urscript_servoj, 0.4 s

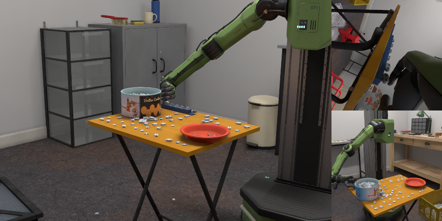R joints -22 55 31 93 -33, 285 -588 40, 98 -18 -10, 18 98 9, 11, tips 18 29 107, 17 66 108, 7 44 74, -10 41 66. Torso joints 519. Base. Camera 1834 427 444, -82 -51 -24, -53 85 1
servoj([-0.3901, 0.9529, 0.5378, 1.6160, -0.5816])
rq_move(226)
set_thumb([0.018, 0.029, 0.107])
set_index([0.017, 0.066, 0.108])
set_middle([0.007, 0.044, 0.074])
set_ring([-0.010, 0.041, 0.066])
set_torso([0.519])
set_base([0.000, 0.000, 0.0000])

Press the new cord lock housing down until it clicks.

servoj([-0.3913, 0.9495, 0.5401, 1.6017, -0.5848])
set_thumb([0.017, 0.028, 0.107])
set_index([0.017, 0.066, 0.107])
set_base([0.000, 0.000, 0.0001])
